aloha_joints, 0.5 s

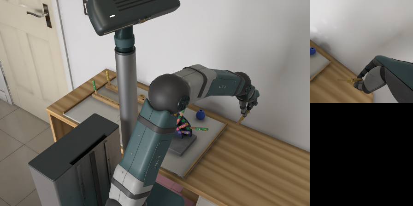R joints -81 21 97 21 -3, 139 611 247, 4 6 -100, 11 99 7, 2, tips 15 33 124, 16 56 125, 6 44 72. Torso joints 596. Base. Camera 443 -400 1075, -46 64 -62, 81 58 0
[-1.420, 0.372, 1.691, 0.364, -0.045, 0.02, 0.015, 0.033, 0.124, 0.016, 0.056, 0.125, 0.006, 0.044, 0.072, 0.596, 0.000, 0.000, 0.000]

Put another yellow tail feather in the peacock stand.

[-1.552, 0.348, 1.766, 0.358, 0.087, 0.01, 0.015, 0.035, 0.124, 0.016, 0.055, 0.125, 0.006, 0.044, 0.072, 0.596, 0.000, 0.000, 0.000]
